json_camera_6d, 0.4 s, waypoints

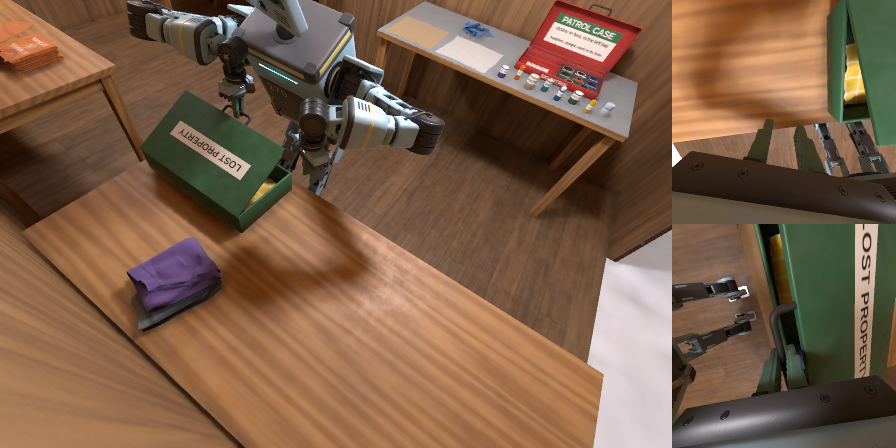R -343 -390 1119, -16 63 76, -55 58 -60, 9. L -80 -147 962, -11 58 81, -55 -72 44, 30. Base. Camera 941, 11 -58 -81
{"right": {"position": [-0.343, -0.390, 1.119], "rotation": [0.821, 0.511, -0.255, -0.549, 0.583, -0.599], "gripper": 0.009}, "left": {"position": [-0.080, -0.147, 0.962], "rotation": [-0.831, 0.394, -0.393, -0.545, -0.716, 0.436], "gripper": 0.030}, "base": [0.000, 0.000, 0.000]}

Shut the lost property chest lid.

{"right": {"position": [-0.337, -0.376, 1.166], "rotation": [0.824, 0.511, -0.244, -0.546, 0.604, -0.580], "gripper": 0.000}, "left": {"position": [-0.080, -0.148, 0.962], "rotation": [-0.822, 0.406, -0.399, -0.558, -0.709, 0.430], "gripper": 0.030}, "base": [0.000, 0.000, 0.000]}
